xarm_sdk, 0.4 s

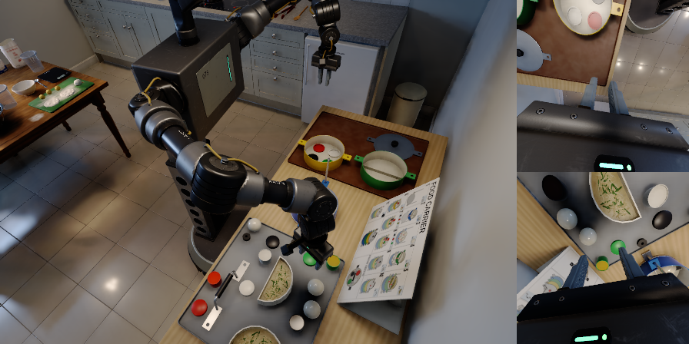R 591 -345 161, -1 1 -100, -90 44 1, 56. L 404 394 292, 0 0 -100, -99 15 0, 22. Base. Camera 669 -748 1013, -32 58 -75, 91 42 -7
right.set_servo_cartesian([591.2, -345.2, 161.3, 179.3, 0.0, -116.1])
right.set_gripper_position(434)
left.set_servo_cartesian([403.6, 394.3, 292.2, 180.0, -0.1, -98.9])
left.set_gripper_position(168)
base.move(0.0, 0.0, 0.0)

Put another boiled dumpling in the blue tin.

right.set_servo_cartesian([627.6, -423.5, 102.5, 180.1, 0.1, -110.5])
left.set_servo_cartesian([403.4, 394.5, 292.3, 180.0, -0.1, -98.9])
